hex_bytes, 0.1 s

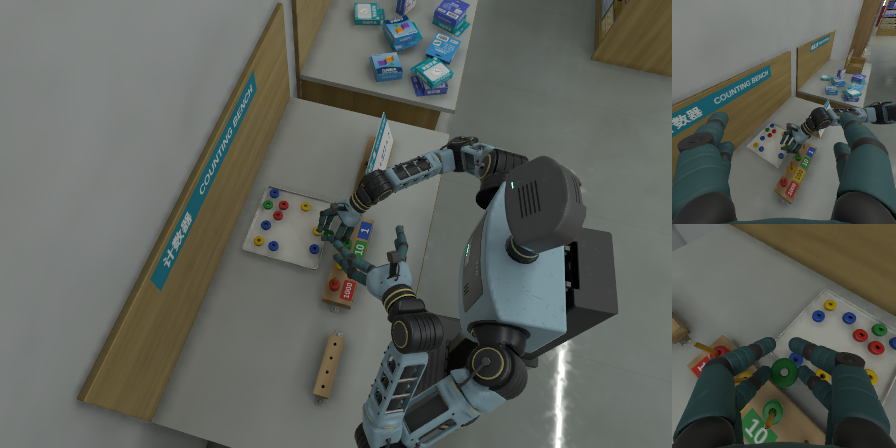R 8 1251 622, -62 72 -30, -44 0 90, 12, tips 19 -16 129, 19 13 128, -19 22 131, -19 -22 131. L 93 869 407, -30 33 89, 95 7 30, 112, tips 19 66 131, 19 -66 131, -19 -66 131, -19 66 131. Base. Camera 1399, 3 89 46, 100 -3 0

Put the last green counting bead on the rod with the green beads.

7B27EB7827A97FE851E54800800800800800800800800800800800800800800800800800800000800800800800800800800800800800800800800800800
